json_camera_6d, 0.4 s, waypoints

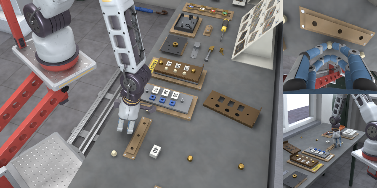R -61 119 990, -18 67 72, -6 72 -69, 10, tips 18 -13 146, 18 13 147, -18 6 144, -18 -5 144. Base. Camera 830, 1 -69 -72
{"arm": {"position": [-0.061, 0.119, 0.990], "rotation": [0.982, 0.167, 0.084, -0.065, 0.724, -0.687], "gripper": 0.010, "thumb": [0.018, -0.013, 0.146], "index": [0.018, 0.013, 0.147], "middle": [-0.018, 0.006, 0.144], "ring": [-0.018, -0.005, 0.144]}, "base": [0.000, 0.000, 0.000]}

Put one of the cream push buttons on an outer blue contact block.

{"arm": {"position": [-0.015, 0.045, 1.005], "rotation": [0.947, -0.075, 0.313, 0.274, 0.698, -0.661], "gripper": 0.000, "thumb": [0.018, 0.000, 0.141], "index": [0.018, -0.006, 0.139], "middle": [-0.018, -0.003, 0.139], "ring": [-0.018, 0.004, 0.140]}, "base": [0.000, 0.000, 0.000]}
